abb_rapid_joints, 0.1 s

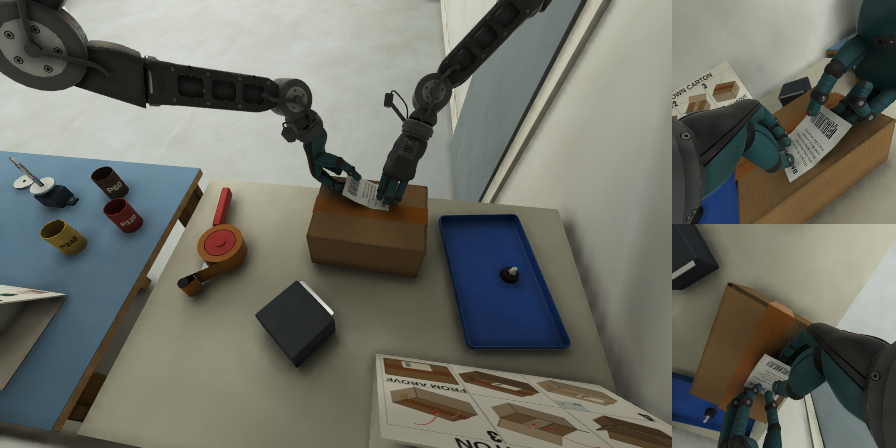R joints 26 29 -115 102 -11 -48 -124, 145 29 958, 39 81 -43, -19 -39 -90, 24, tips 15 28 125, 24 66 126, 7 69 126, -10 40 66. L joints -19 44 -60 103 -54 -24 88, 175 101 937, 5 -21 -98, -87 47 -14, 12, tips 15 -33 124, 21 -60 126, 4 -61 126, -12 -62 122. Torso joints 704. Base. Camera 636 -54 1482, -58 5 -81, 14 99 -4
T_ROB_R: MoveAbsJ [26.4,28.8,-115.5,102.3,-10.9,-48.2,-123.6], vmax, fine, tool0;
T_ROB_R: g_MoveTo 24.5;
T_ROB_R: Set_thumb [15.2,27.8,124.6];
T_ROB_R: Set_index [23.6,65.8,125.8];
T_ROB_R: Set_middle [6.9,68.8,125.7];
T_ROB_R: Set_ring [-10.1,40.2,65.8];
T_ROB_L: MoveAbsJ [-19.1,43.9,-59.6,102.6,-53.8,-23.6,87.9], vmax, fine, tool0;
T_ROB_L: g_MoveTo 12.4;
T_ROB_L: Set_thumb [14.8,-33.2,124.3];
T_ROB_L: Set_index [20.6,-60.4,125.7];
T_ROB_L: Set_middle [4.2,-60.8,125.5];
T_ROB_L: Set_ring [-12.4,-61.6,122.0];
Set_torso [704.0];
Set_base [0.0,0.0,0.0];

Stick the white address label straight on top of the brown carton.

T_ROB_R: MoveAbsJ [26.6,28.5,-115.3,103.1,-10.9,-49.0,-123.7], vmax, fine, tool0;
T_ROB_R: g_MoveTo 25.3;
T_ROB_R: Set_thumb [15.2,28.0,123.8];
T_ROB_R: Set_index [23.3,65.9,124.9];
T_ROB_R: Set_middle [6.9,69.1,125.8];
T_ROB_R: Set_ring [-10.1,40.4,65.2];
T_ROB_L: MoveAbsJ [-19.5,43.6,-59.2,101.9,-54.7,-23.2,88.6], vmax, fine, tool0;
T_ROB_L: g_MoveTo 22.3;
T_ROB_L: Set_thumb [12.9,-23.6,126.0];
T_ROB_L: Set_index [20.6,-60.6,125.8];
T_ROB_L: Set_middle [4.2,-60.7,125.5];
T_ROB_L: Set_ring [-12.4,-61.5,122.0];
Set_base [0.0,-0.1,0.0];
